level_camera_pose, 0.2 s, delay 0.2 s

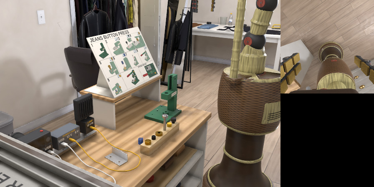R 436 203 2089, 0 100 0, 90 0 44, 132. Base. Camera 668, 0 36 93, 100 0 0
R609551772500600500590500544132 B500500500

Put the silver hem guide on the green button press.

R609551773500600500590500544132 B474511512
